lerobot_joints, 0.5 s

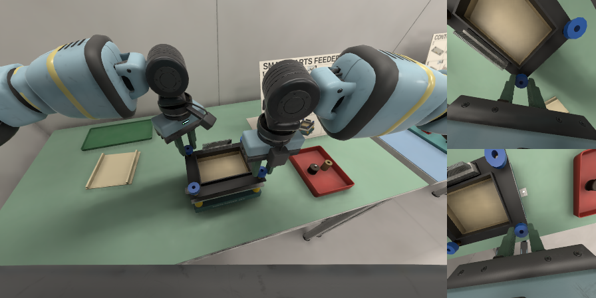R joints 121 32 -88 119 98 -92 76, 397 -97 1012, 0 0 -100, 19 -98 0, 26. L joints 121 29 -89 104 96 -93 -61, 470 100 1013, 1 0 -100, -69 72 -1, 25. Torso joints 430. Base. Head 0 49. Camera 179 0 1337, 66 0 -75, 0 -100 0
{"right_j1.pos": 121.4, "right_j2.pos": 31.7, "right_j3.pos": -87.9, "right_j4.pos": 118.8, "right_j5.pos": 98.3, "right_j6.pos": -92.3, "right_j7.pos": 76.3, "right_grip.pos": 24, "left_j1.pos": 121.4, "left_j2.pos": 29.2, "left_j3.pos": -89.3, "left_j4.pos": 104.0, "left_j5.pos": 96.4, "left_j6.pos": -92.5, "left_j7.pos": -61.2, "left_grip.pos": 23, "t1.pos": 430.1, "forward.pos": 0.0, "left.pos": 0.0, "turn_left.pos": 0.0, "pan.pos": -0.1, "tilt.pos": 48.6}

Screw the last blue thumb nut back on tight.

{"right_j1.pos": 124.3, "right_j2.pos": 31.9, "right_j3.pos": -90.9, "right_j4.pos": 118.9, "right_j5.pos": 99.4, "right_j6.pos": -89.5, "right_j7.pos": 140.4, "right_grip.pos": 0, "left_j1.pos": 119.7, "left_j2.pos": 29.1, "left_j3.pos": -87.0, "left_j4.pos": 104.1, "left_j5.pos": 95.2, "left_j6.pos": -94.5, "left_j7.pos": -125.3, "left_grip.pos": 0, "t1.pos": 428.8, "forward.pos": 0.1, "left.pos": -0.1, "turn_left.pos": 0.0, "pan.pos": -0.1, "tilt.pos": 48.6}
